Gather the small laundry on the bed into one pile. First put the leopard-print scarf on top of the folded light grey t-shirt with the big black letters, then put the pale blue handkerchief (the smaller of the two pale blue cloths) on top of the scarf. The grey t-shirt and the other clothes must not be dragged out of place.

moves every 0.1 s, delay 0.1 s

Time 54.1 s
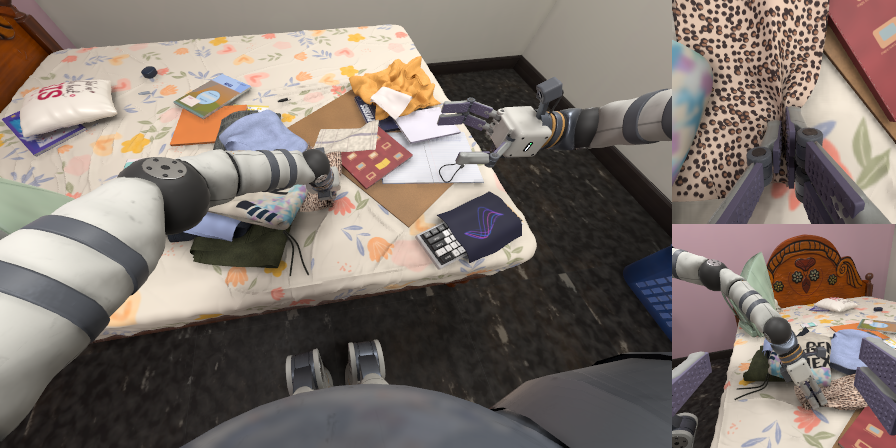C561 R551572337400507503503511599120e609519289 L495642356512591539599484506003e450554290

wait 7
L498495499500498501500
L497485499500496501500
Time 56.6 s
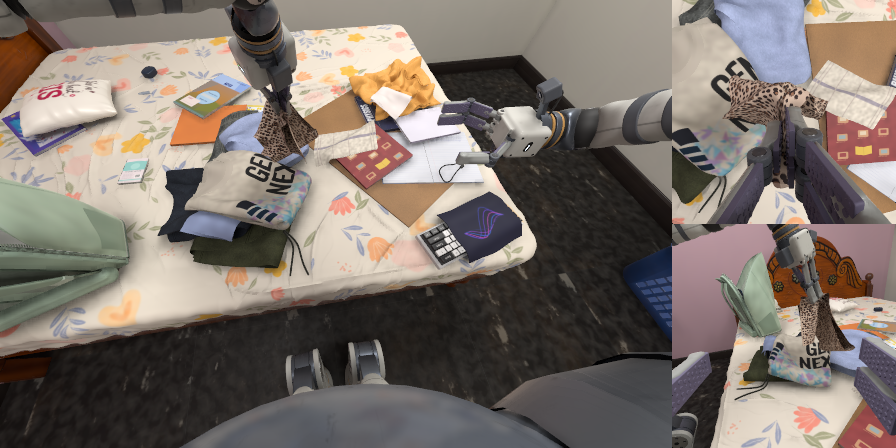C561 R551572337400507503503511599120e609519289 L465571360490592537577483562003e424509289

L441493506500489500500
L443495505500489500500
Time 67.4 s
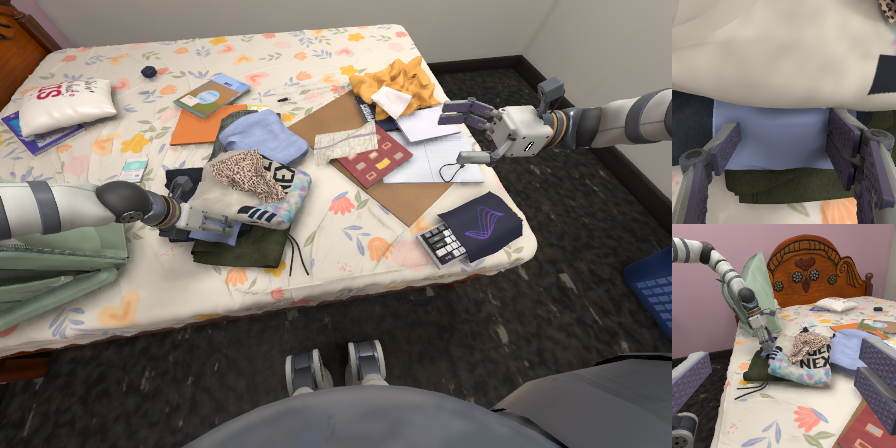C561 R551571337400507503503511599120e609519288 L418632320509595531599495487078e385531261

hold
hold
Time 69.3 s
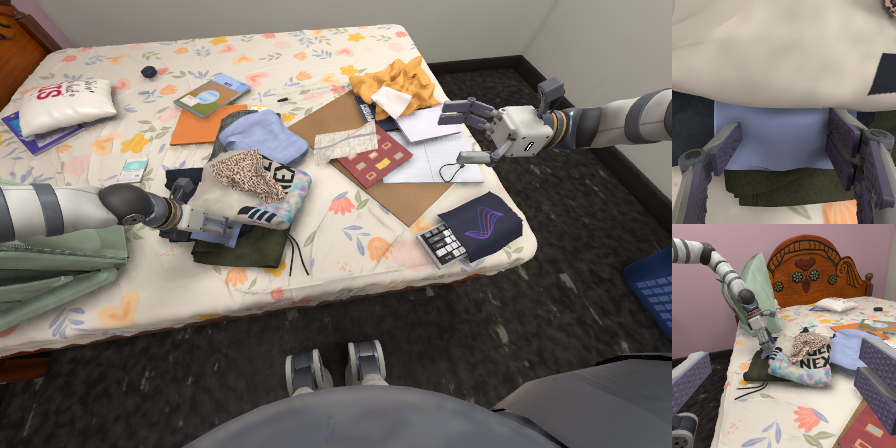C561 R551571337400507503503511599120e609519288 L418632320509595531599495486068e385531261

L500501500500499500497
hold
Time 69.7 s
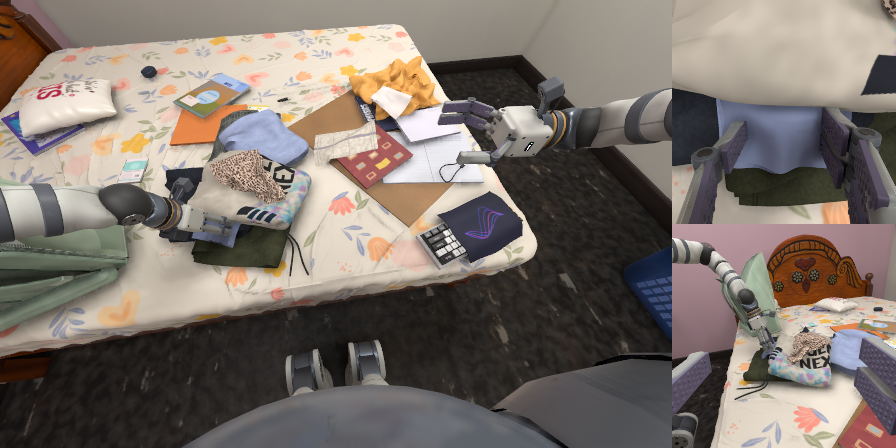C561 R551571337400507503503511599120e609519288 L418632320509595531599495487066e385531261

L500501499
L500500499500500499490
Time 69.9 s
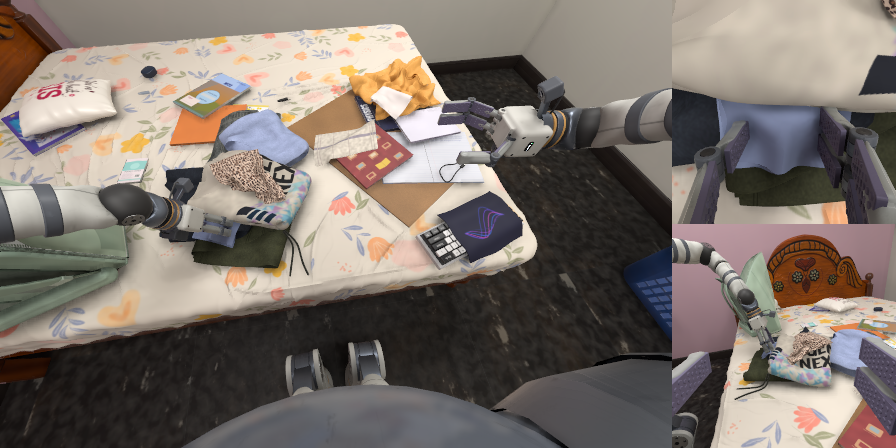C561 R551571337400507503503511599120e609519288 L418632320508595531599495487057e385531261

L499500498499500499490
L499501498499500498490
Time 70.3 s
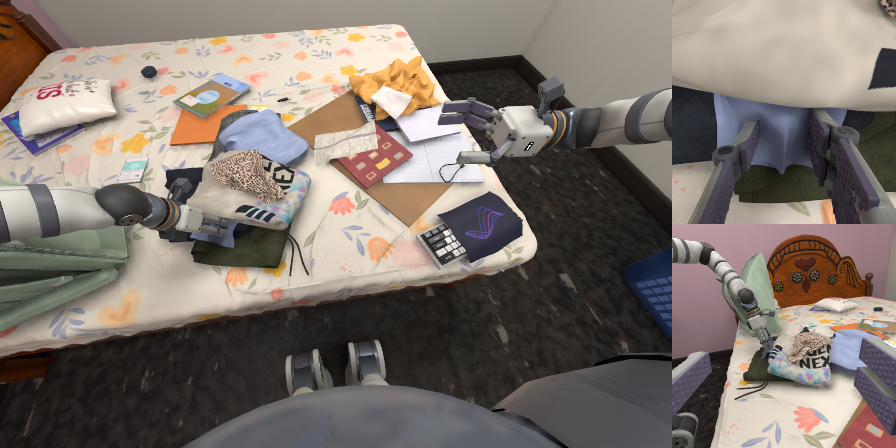C561 R551571337400507503503511599120e609519288 L418631319510595531599494487037e384531260

L499500499499500498490
L499500499499500497490
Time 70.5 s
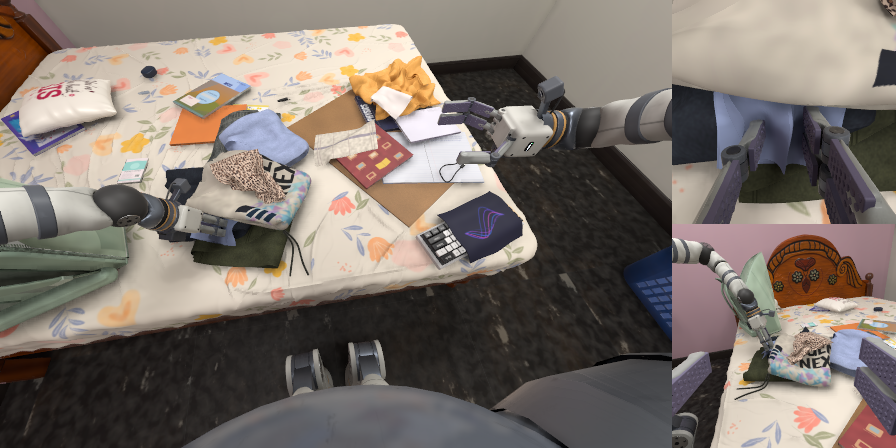C561 R551571337400507503503511599120e609519288 L418631319511594531599492487027e384531260

L500500499499500497490
L500501498500500496490
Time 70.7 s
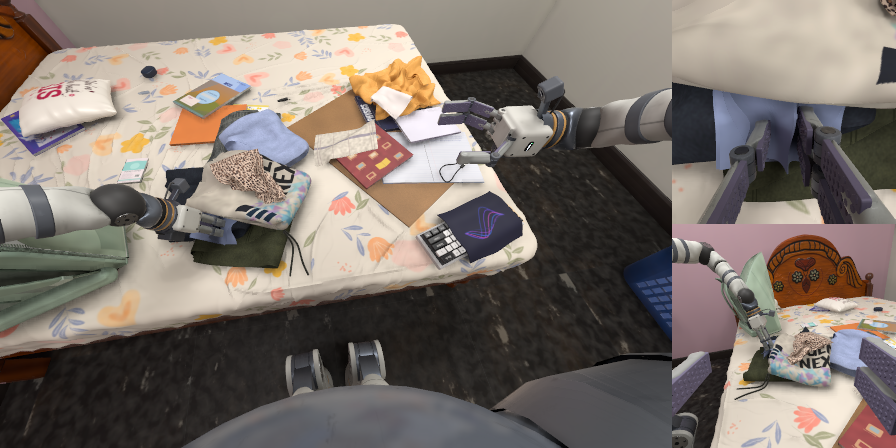C561 R551571337400507503503511599120e609519288 L418631319513594530599490487018e384531259

L499501499499500495491
L499502499499500496495
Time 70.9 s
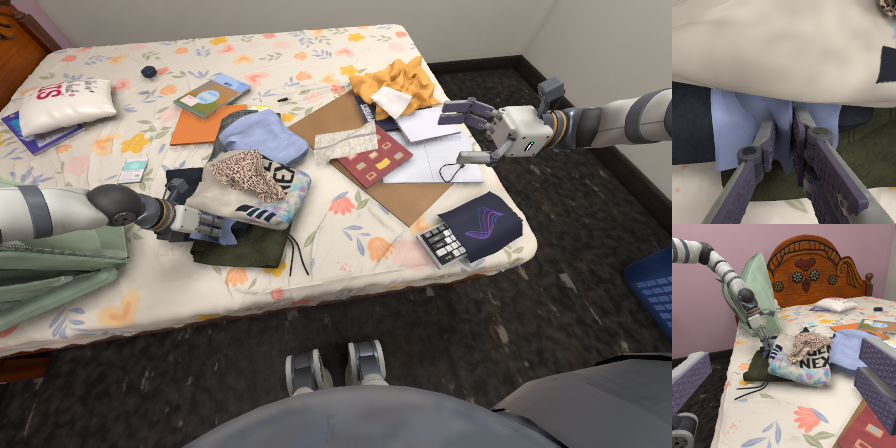C561 R551571337400507503503511599120e609519288 L418631318517594530598486487009e383531259

hold
L500501499500500499500
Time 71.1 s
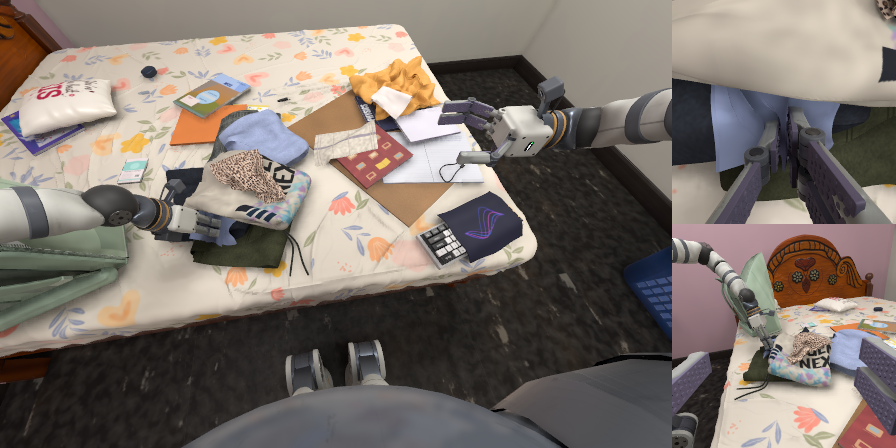C561 R551571337400507503503511599120e609519288 L418632318518594530598485487003e383531259

hold
hold
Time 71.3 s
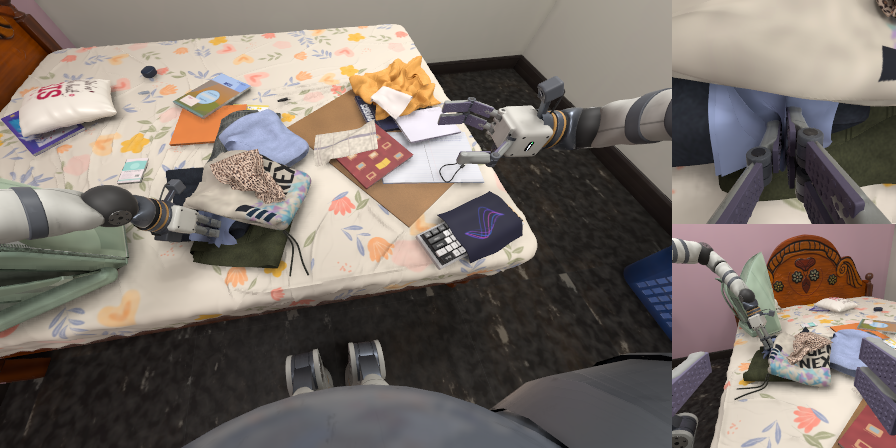C561 R551571337400507503503511599120e609519288 L418631318519594530598484487003e383531258

hold
hold
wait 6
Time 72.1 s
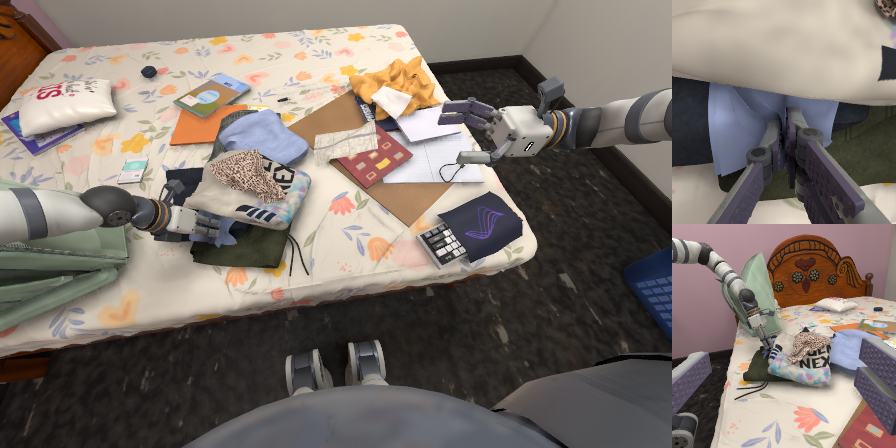C561 R551571337400507503503511599120e609519288 L418632318519594530598484487003e383531258

hold
hold
L499492494500498500500
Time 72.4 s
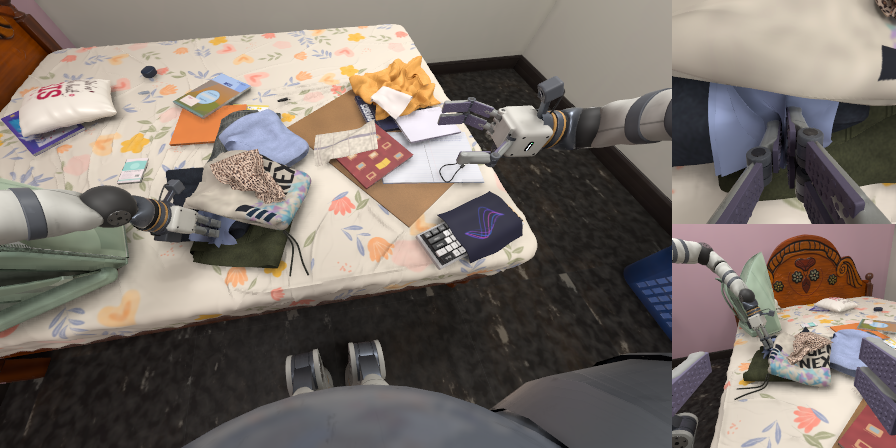C561 R551571337400507503503511599120e609519288 L418631318519594530598484487003e383531258

L498482487500497501500
L497476483500496501500
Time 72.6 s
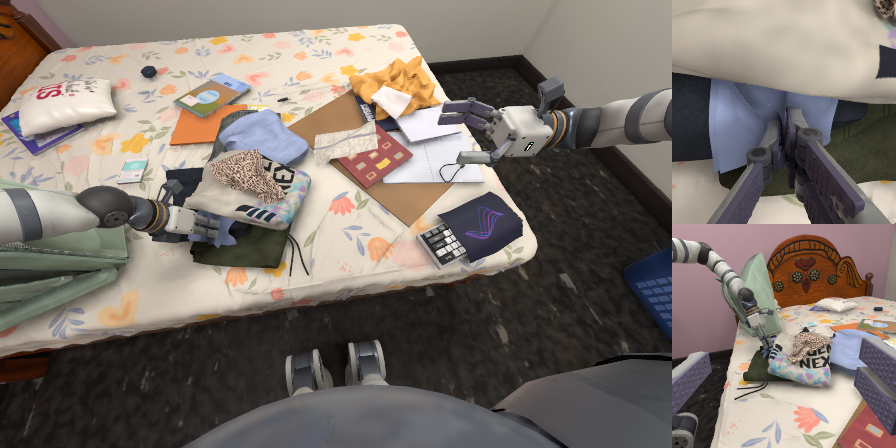C561 R551571337400507503503511599120e609519288 L417627315517594531598485490003e381529255

L498475483500496501500
L499471486500495501500
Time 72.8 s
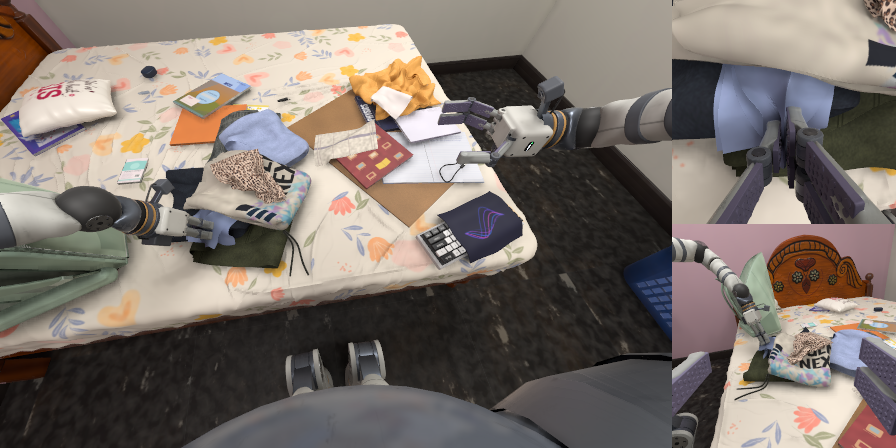C561 R551571337400507503503511599120e609519288 L417622311516594531599486493003e379527250

L501465490500494501500
L505457498499493501500
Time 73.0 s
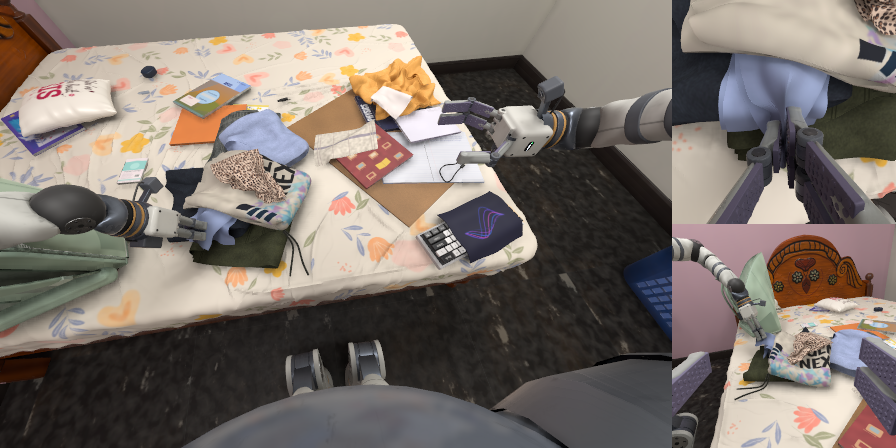C561 R551571337400507503503511599120e609519288 L417614309514594532599486497003e377525245

L508450505499493501500
L510446510499493502500
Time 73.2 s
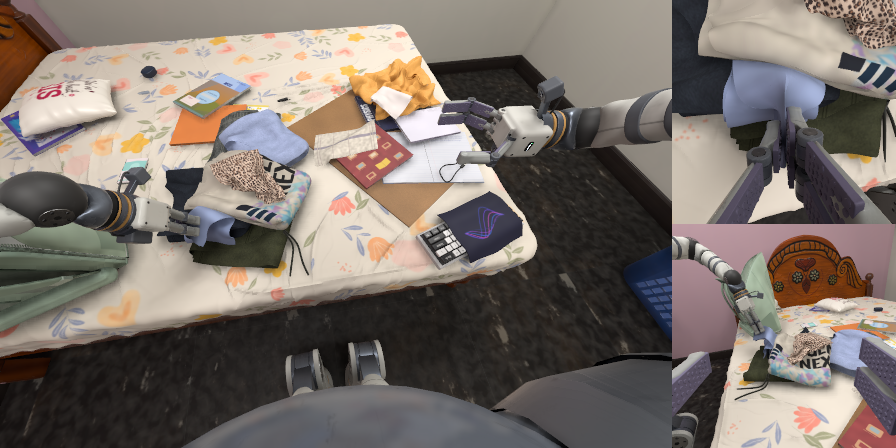C561 R551571337400507503503511599120e609519288 L418606311512594533599487501003e377521243

L510445511500492502500e502482502
L512446513500492502500e505481507
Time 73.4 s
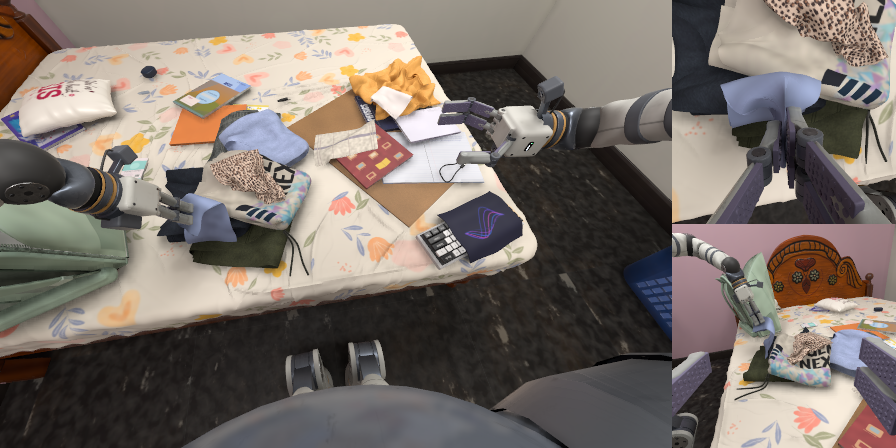C561 R551571337400507503503511599120e609519288 L420593313508594533599489508003e377518243

L513447515500492501500
L518451520499491501500
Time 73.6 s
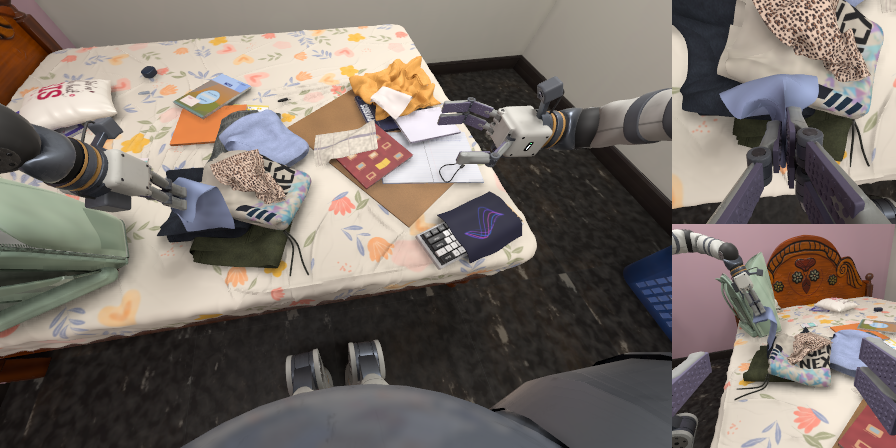C561 R551571337400507503503511599120e609519289 L423582316506594534598489514003e378514245

L523455525500491502500
L529464531500491502500
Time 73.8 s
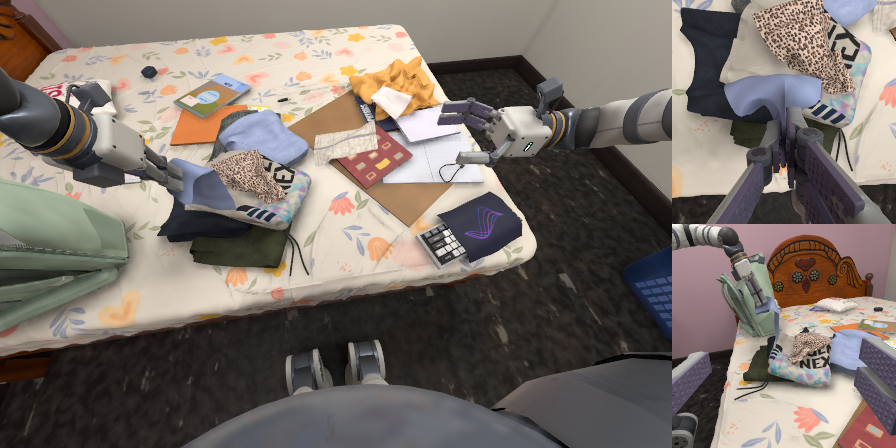C561 R551571337400507503503511599120e609519289 L428574322502594534598491520003e382508250

L533473535500491502500
L535484537500491502500
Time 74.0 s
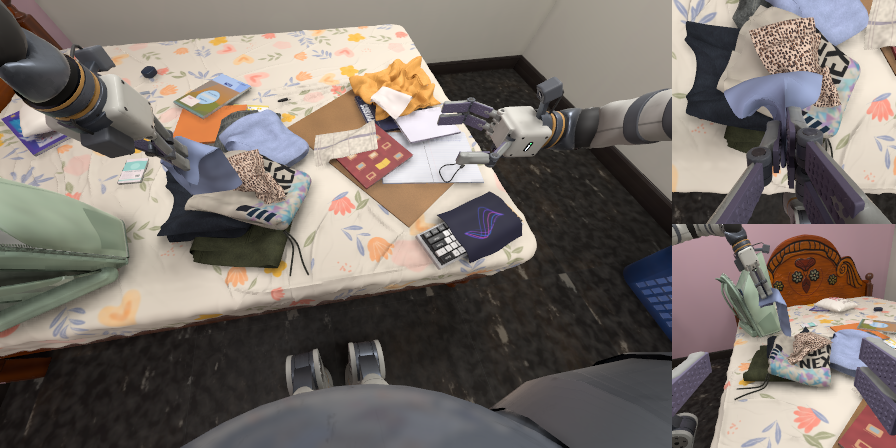C561 R551571337400507503503511599120e609519288 L433570327499594533597492525003e388503259

L535490536501492502500
L528495530501494501500
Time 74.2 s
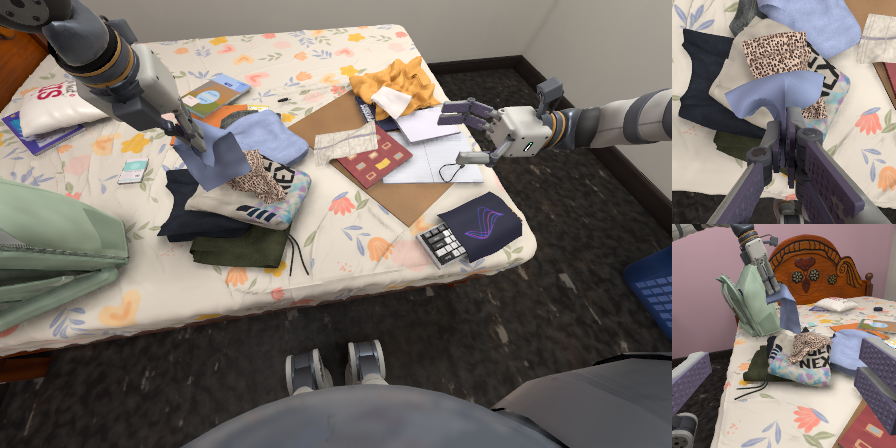C561 R551572337400507503503511599120e609519288 L442568336495594533595494532003e397500268

L520497522501496500500
L511499512
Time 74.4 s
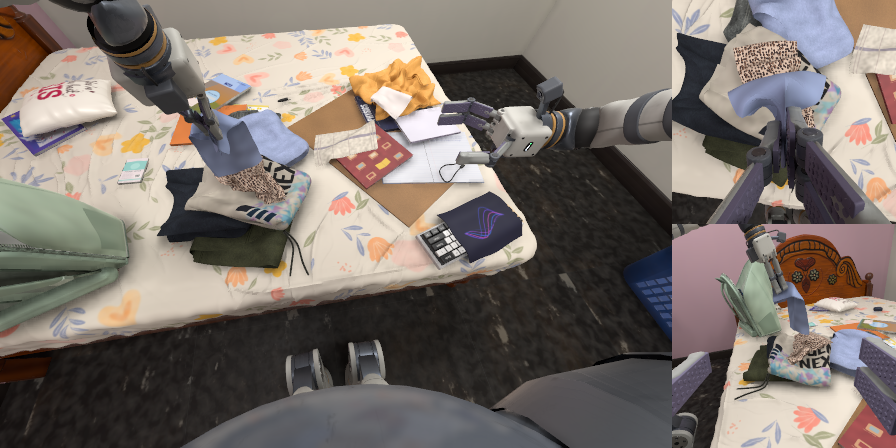C561 R551571337400507503503511599120e609519288 L444567339494594533594494534003e402499273

hold
hold
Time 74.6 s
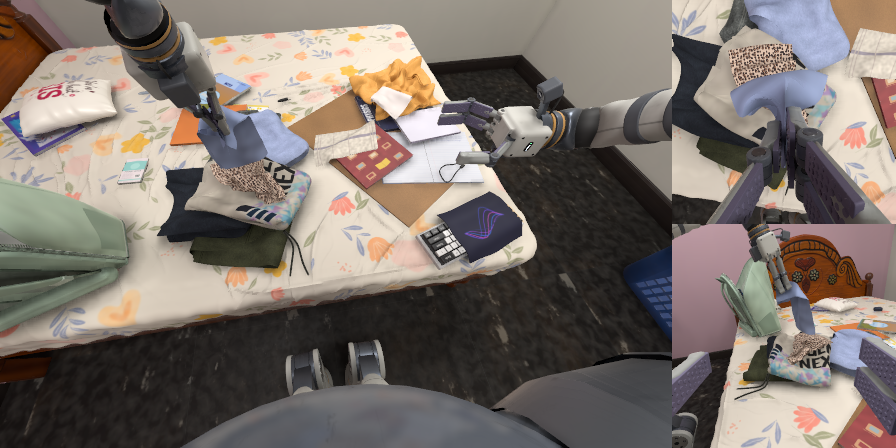C561 R551571337400507503503511599120e609519288 L446567340494594533594494534003e403499274

hold
L500500500501500500500
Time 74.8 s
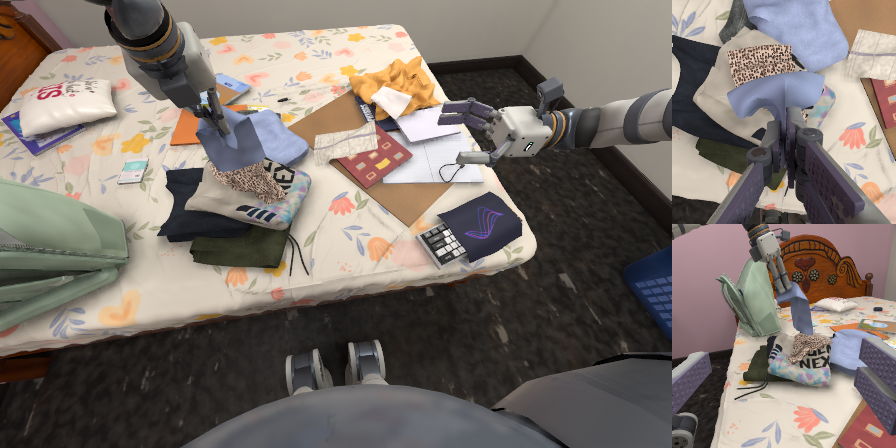C561 R551571337400507503503511599120e609519288 L446567340495594533594493534003e403499273

hold
hold
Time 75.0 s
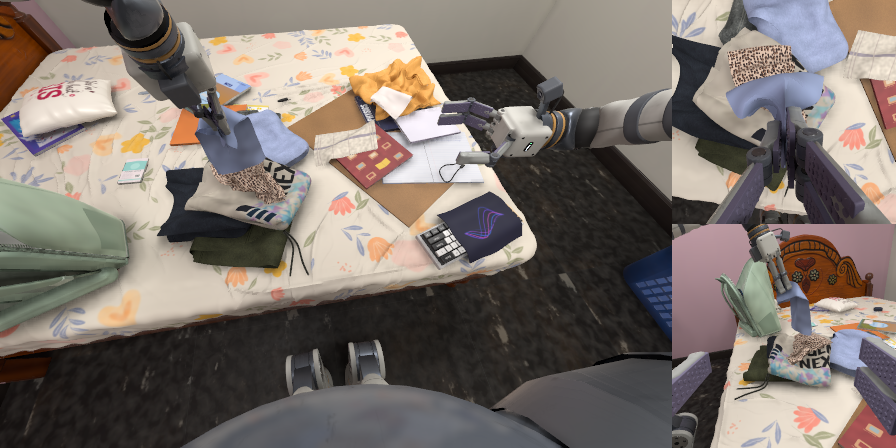C561 R551571337400507503503511599120e609519288 L446567340494594534594493534003e403499273

hold
hold
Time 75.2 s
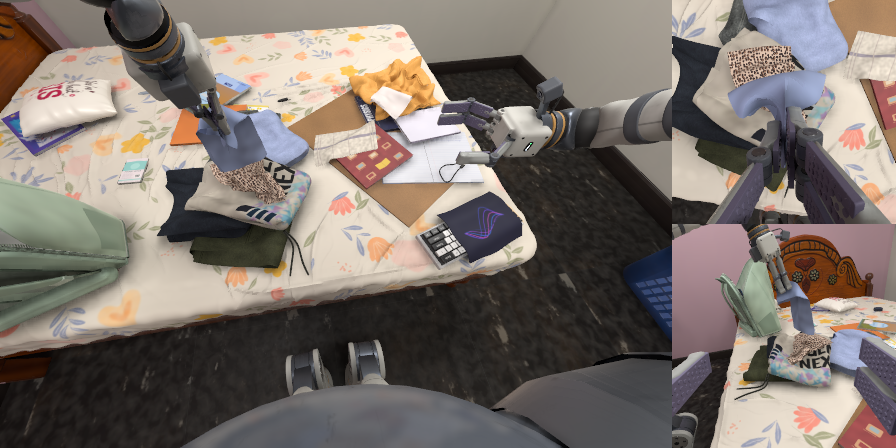C561 R551571337400507503503511599120e609519288 L446567340494594534594493534003e403499273

hold
hold
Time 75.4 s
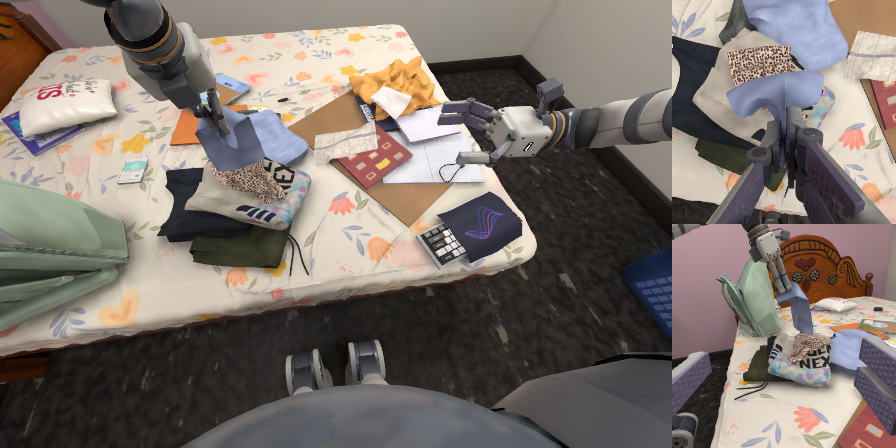C561 R551571337400507503503511599120e609519288 L446567340494594534594493534003e403499273

hold
hold
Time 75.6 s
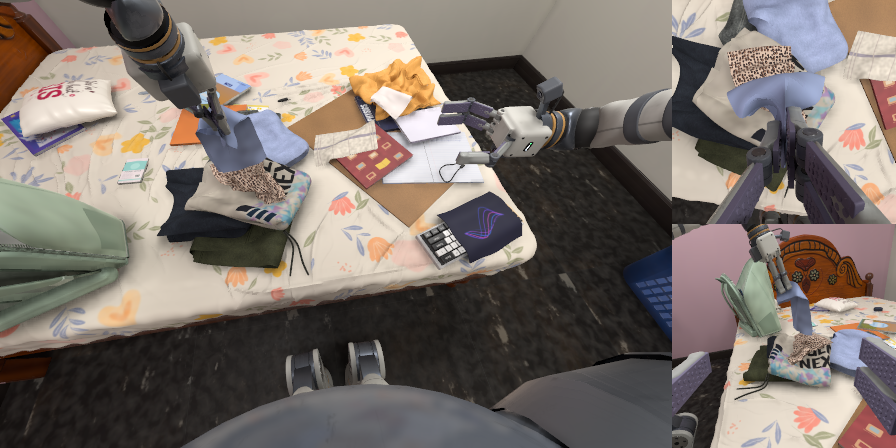C561 R551571337400507503503511599120e609519288 L446567340494594534594493534003e403499273

hold
hold
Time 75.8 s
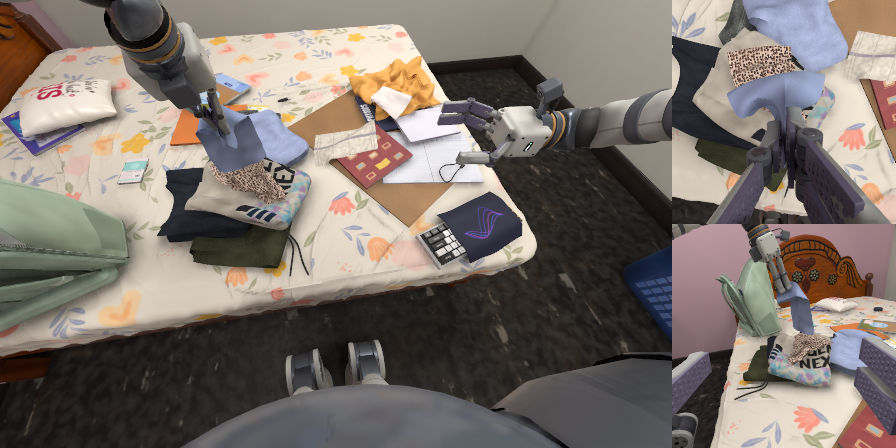C561 R551571337400507503503511599120e609519288 L446567340494594534594493534003e403499273

hold
hold
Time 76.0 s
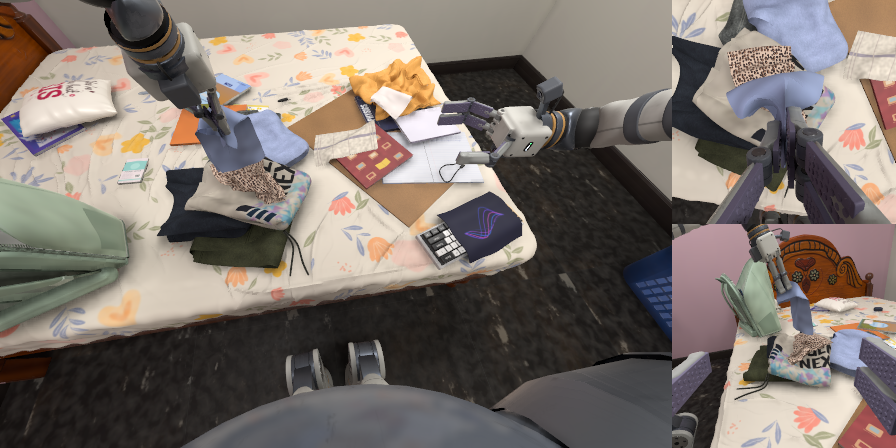C561 R551571337400507503503511599120e609519288 L446567340494594534594493534003e403499273

hold
hold
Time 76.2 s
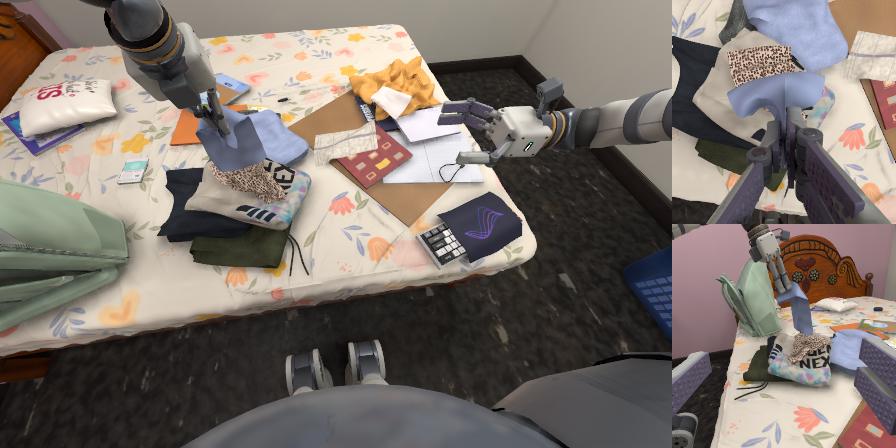C561 R551571337400507503503511599120e609519288 L446567340494594534594493534003e403499273

hold
hold
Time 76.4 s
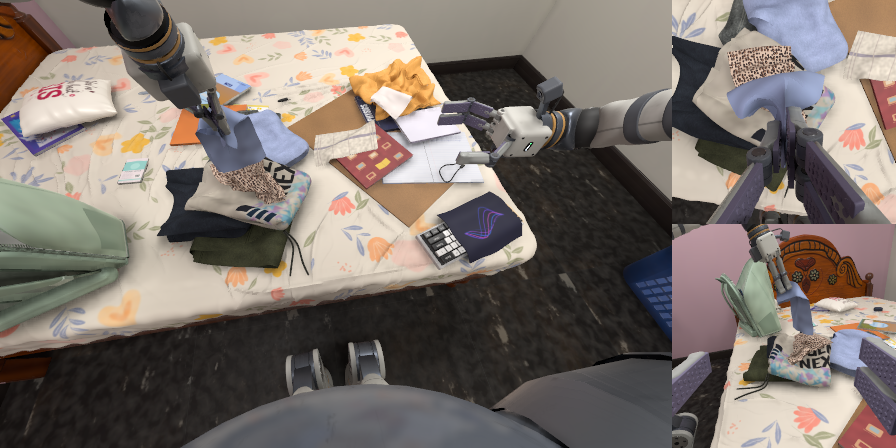C561 R551571337400507503503511599120e609519288 L446567340494594534594493534003e403499273

hold
hold
hold
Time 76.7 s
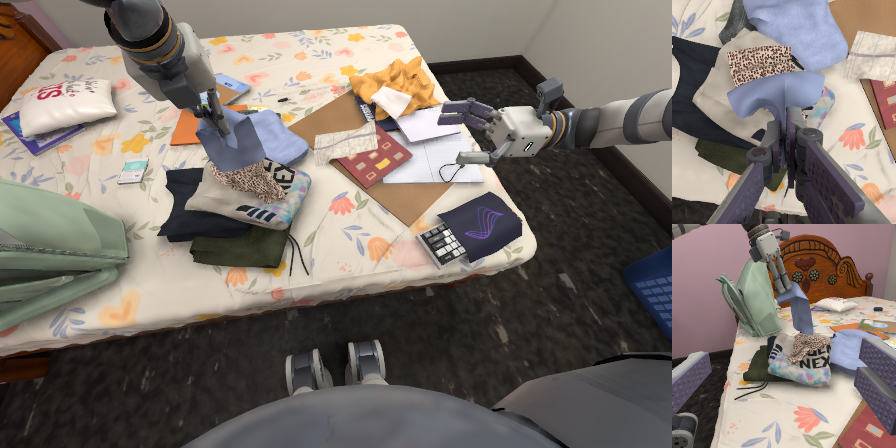C561 R551571337400507503503511599120e609519288 L446567340494594534594493534003e403499273

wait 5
L498515504
L496530509
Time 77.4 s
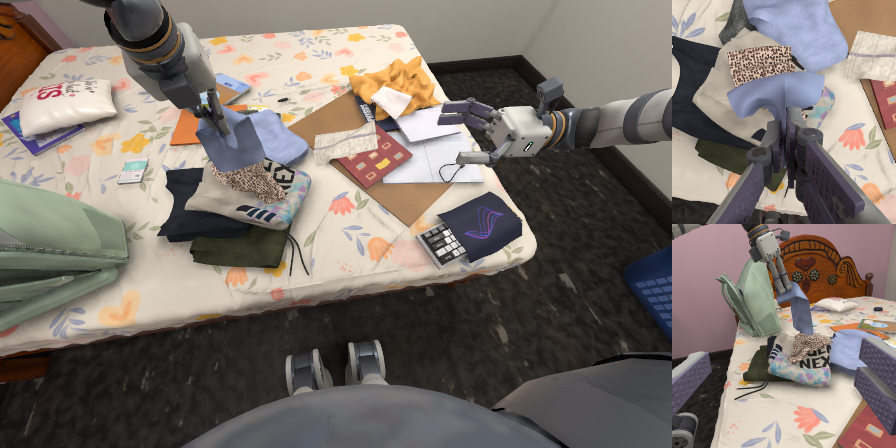C561 R551571337400507503503511599120e609519288 L445569341495594534594493534003e403500274

L493539519
L490538527
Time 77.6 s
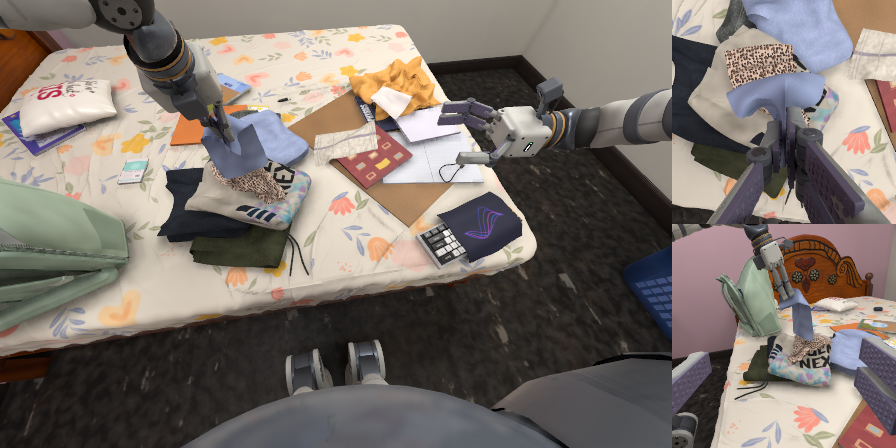C561 R551571337400507503503511599120e609519289 L444577344494594534594493534003e404504277

L488536533501500501500
L487535534
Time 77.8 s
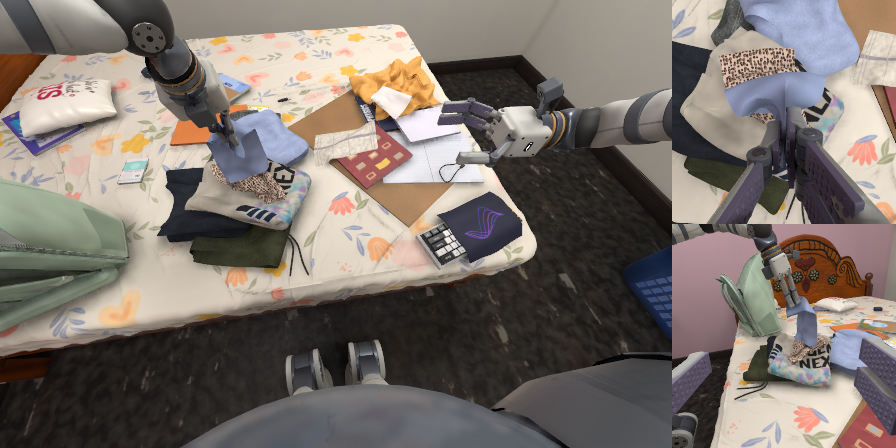C561 R551571337400507503503511599120e609519288 L441586352494594533594494534003e406509280

L489536528
L493539518502500500500
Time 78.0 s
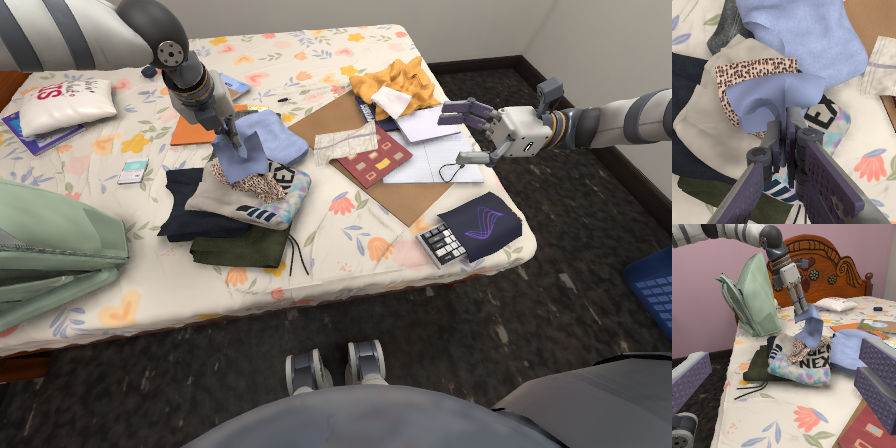C561 R551571337400507503503511599120e609519288 L440591357494594533594494534003e409514284

L499540502
L504538489
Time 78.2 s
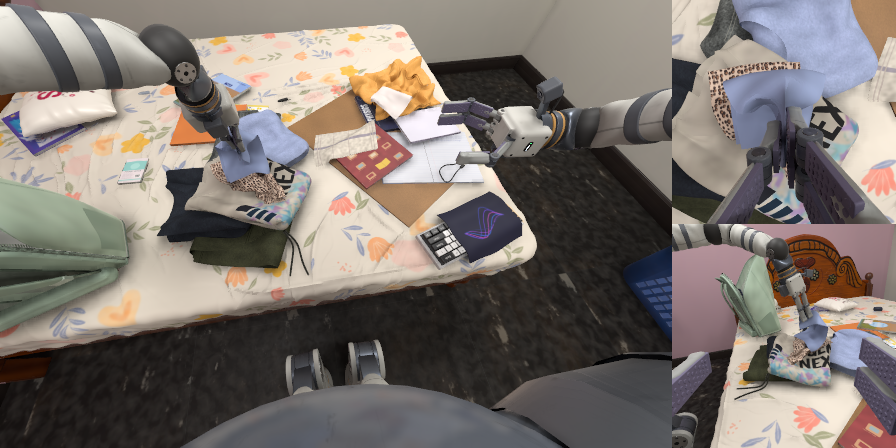C561 R551571337400507503503511599120e609519288 L439600358494594534594494534003e411519285

L507535480502500501500
L508533477
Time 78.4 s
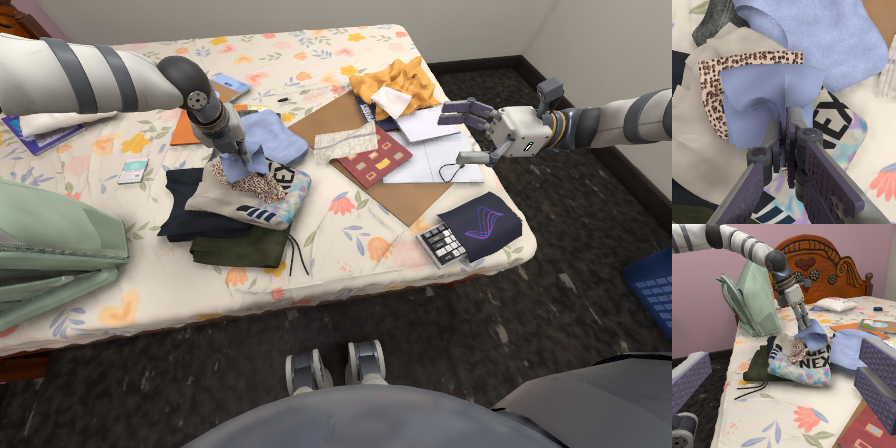C561 R551571337400507503503511599120e609519288 L441608353493593535594494534003e410521285

L508528479
L506522484
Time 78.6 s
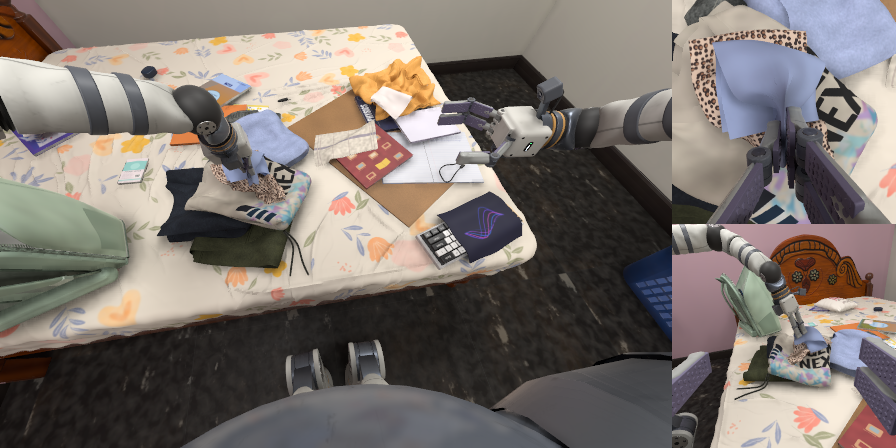C561 R551571337400507503503511599120e609519288 L442614349493593536594494534003e410523285

L504513491
hold
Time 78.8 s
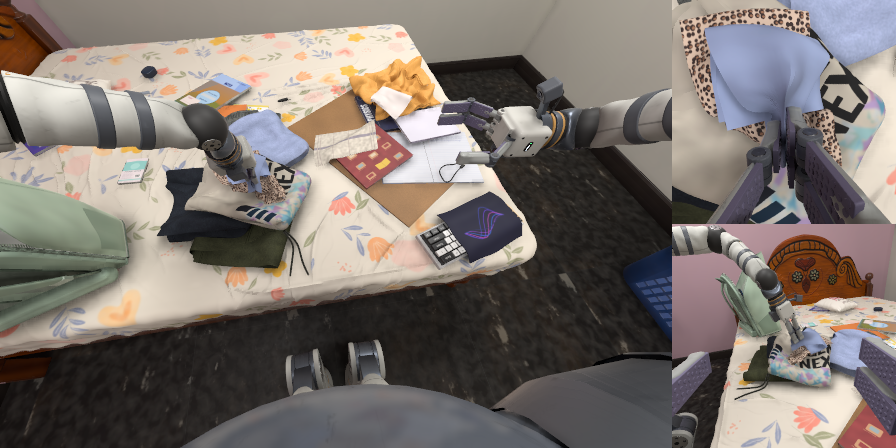C561 R551571337400507503503511599120e609519288 L443616347493593536594494534003e410525285

hold
hold
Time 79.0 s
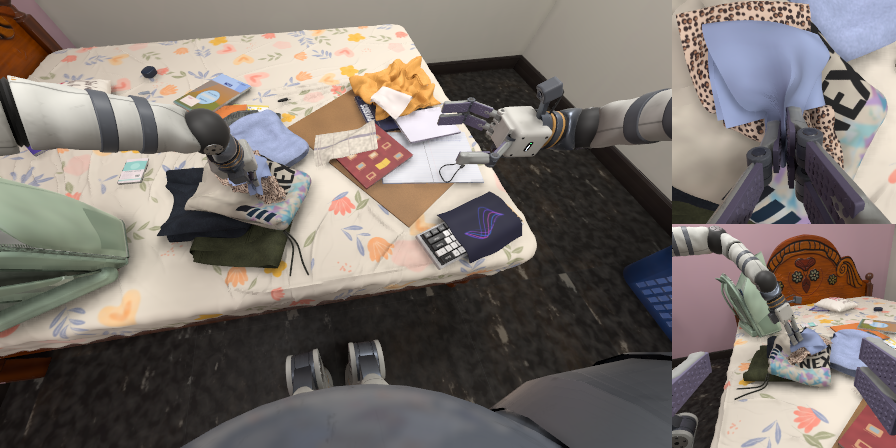C561 R551571337400507503503511599120e609519288 L443616347493593536594494534003e410525285

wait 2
L499499500500500500527
L499499500500500500540
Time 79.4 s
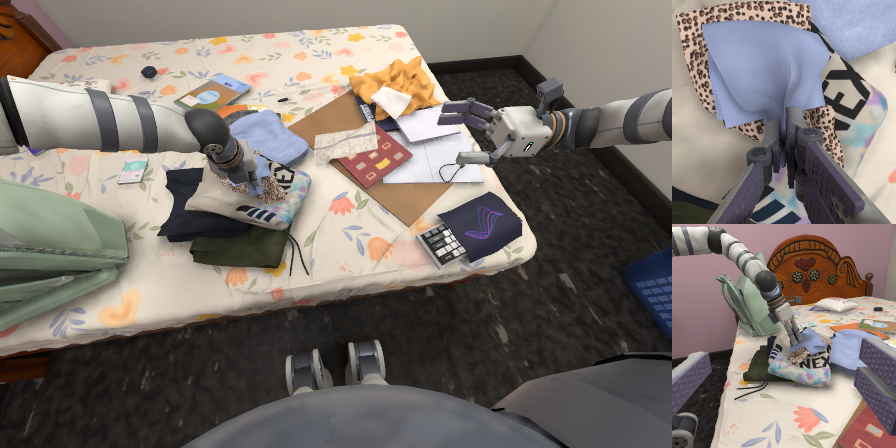C561 R551571337400507503503511599120e609519288 L443616347493593536594494534003e410525285

L500498500500500500540
L500499500500500500540
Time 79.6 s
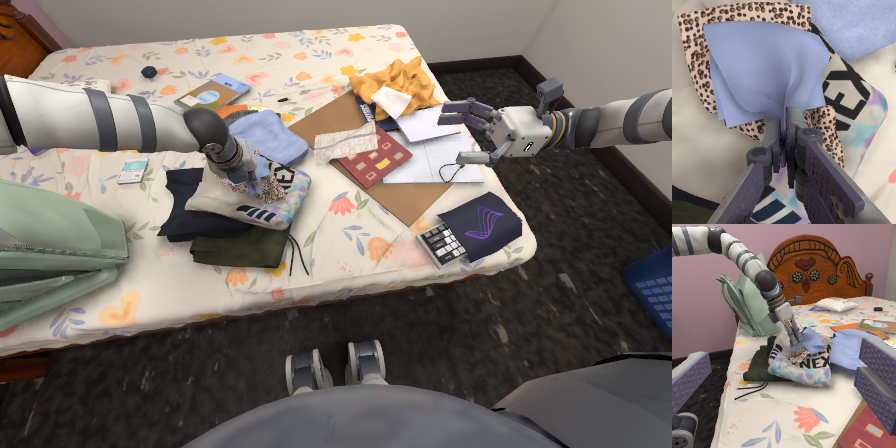C561 R551571337400507503503511599120e609519288 L443616347493593536594494534011e410524285

L500498500500500500540
L500496500500500500537
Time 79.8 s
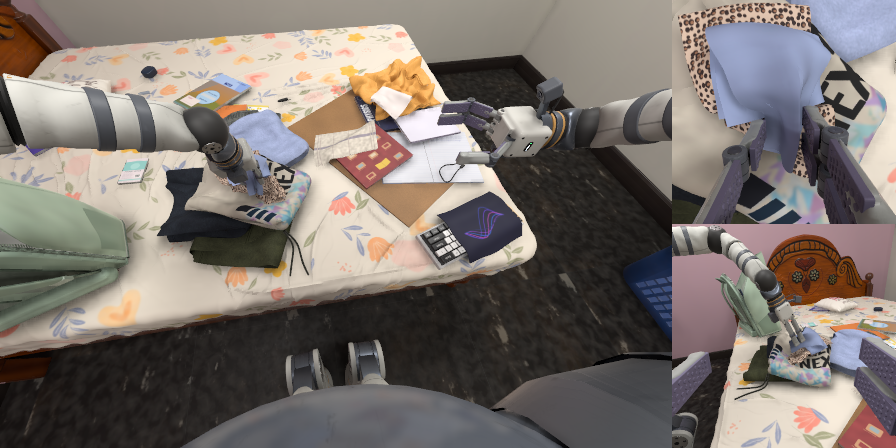C561 R551571337400507503503511599120e609519288 L443615347493593536594494534054e410524285

L501486498
L500474495
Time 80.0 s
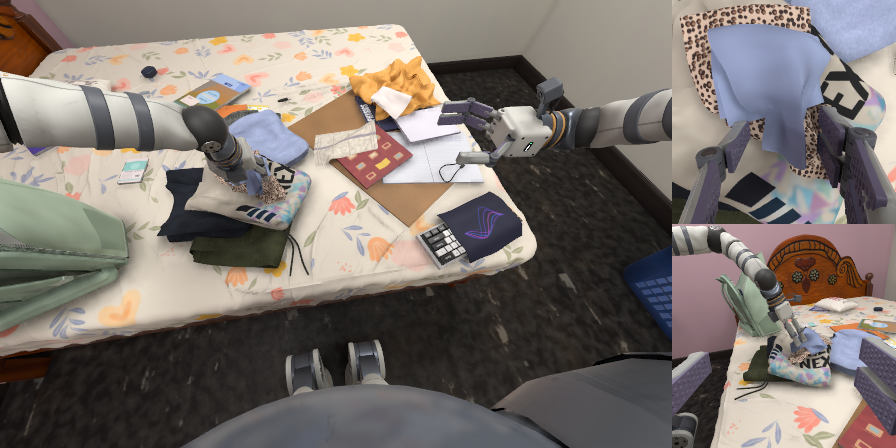C561 R551571337400507503503511599120e609519288 L443613347493593536594494534070e409523284

L498461492499500500500
L495455489498500500500e485475486
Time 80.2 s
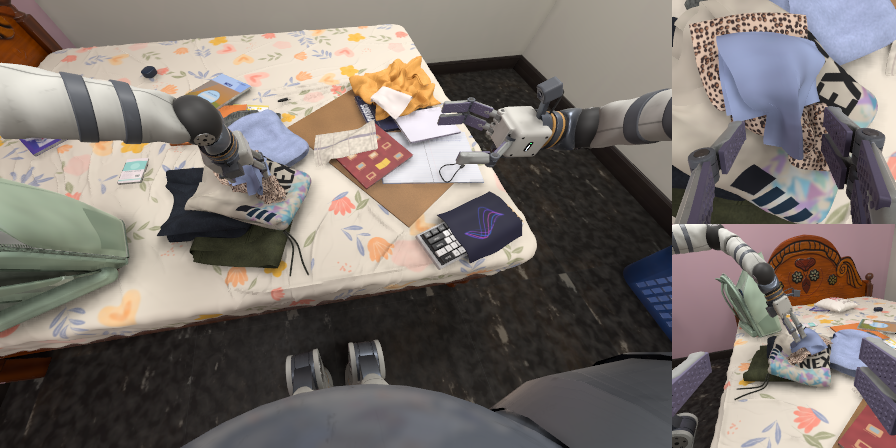C561 R551571337400507503503511599120e609519288 L442603345493593535594494534070e407518283

L490454486498500500500
L485457483
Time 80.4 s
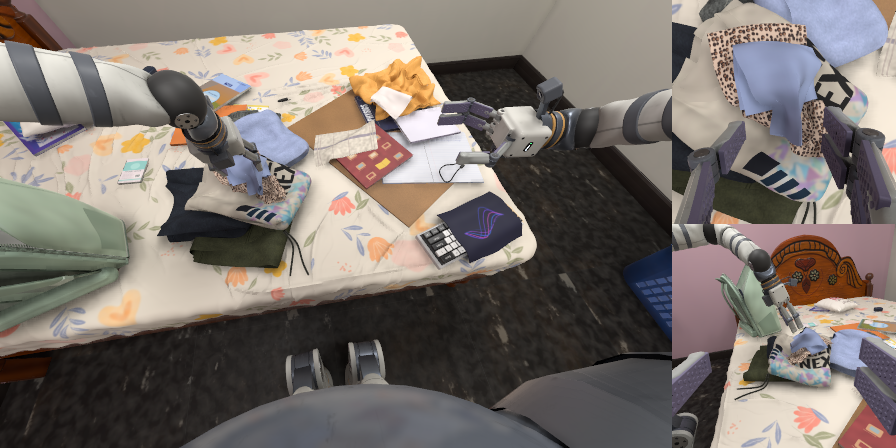C561 R551571337400507503503511599120e609519289 L441597343493593535594494534070e403513279

L481461480498500501500
L480467480
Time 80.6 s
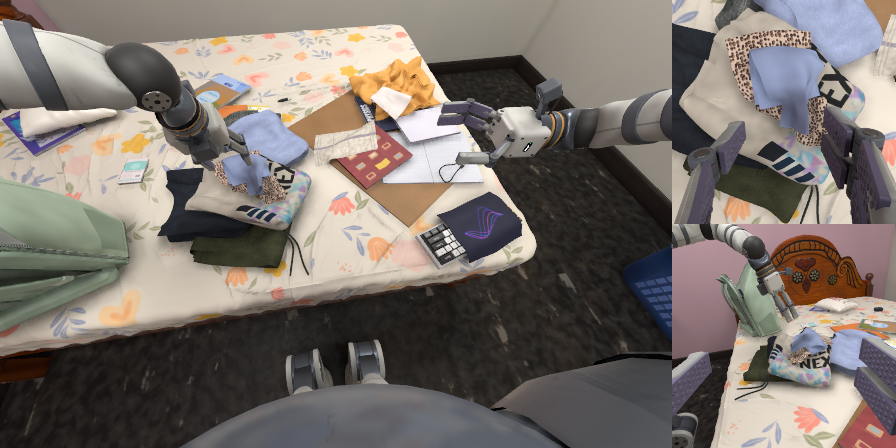C561 R551572337400507503503511599120e609519289 L436587338493594534594495533070e399509274

L482474484498499500500
L486482488498499500500
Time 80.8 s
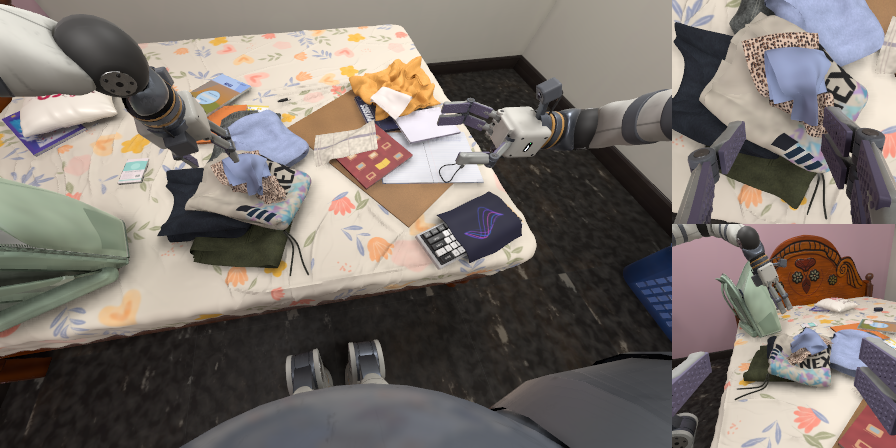C561 R551572337400507503503511599120e609519289 L433582335493594534594495534070e395506269

L492490493
hold
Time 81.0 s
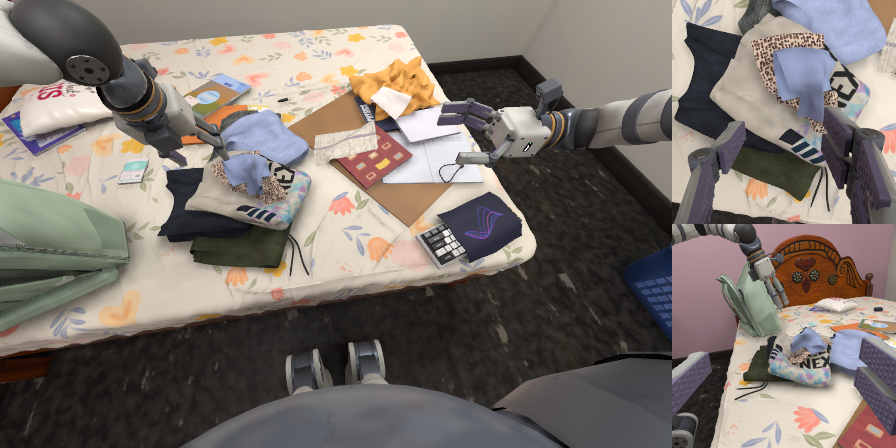C561 R551572337400507503503511599120e609519289 L432580334493594533594496534070e394505267

hold
hold
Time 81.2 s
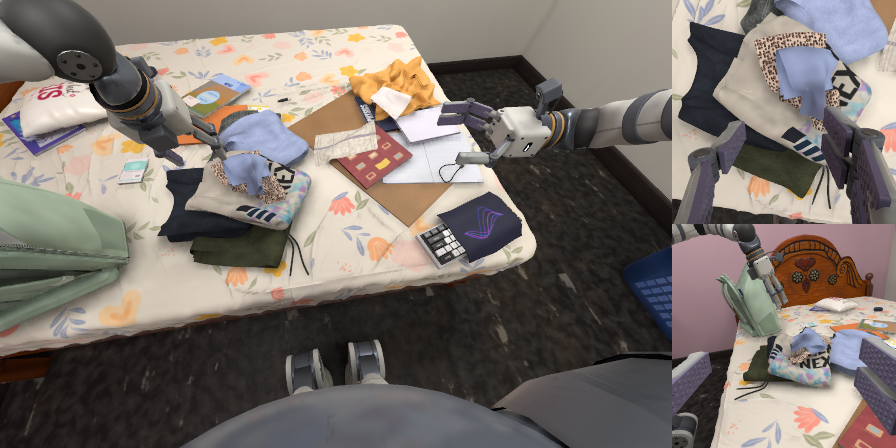C561 R551572337400507503503511599120e609519289 L432580334492594533594496534070e393505267

hold
hold
